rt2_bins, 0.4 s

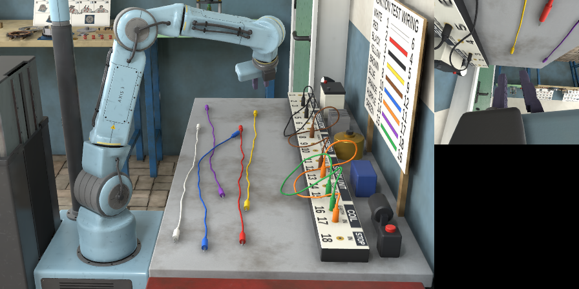R 468 273 139, 1 58 -81, -95 -24 -18, 20. Base. Camera 412 -1302 597, -5 92 -38, 100 4 -1

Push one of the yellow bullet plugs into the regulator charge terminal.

0 124 177 88 156 162 99 183 128 128 128
